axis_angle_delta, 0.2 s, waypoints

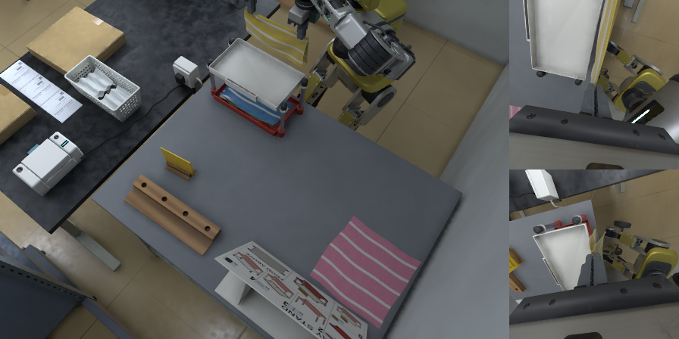R 310 -194 323, 0 0 -100, -93 -37 0, 2. L 237 -13 323, 0 -1 -100, -93 -37 0, 3. Base. Camera 856 705 1236, -24 -38 -89, -85 53 -1

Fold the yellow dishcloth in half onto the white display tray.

right position: -0.1 -0.1 -1.5; rotation: -0.06 0.42 -0.91 0.1; gripper: 0.0
left position: 0.0 0.0 -1.5; rotation: 0.01 0.62 -0.79 0.1; gripper: 0.6
base: 0.0 0.0 0.0
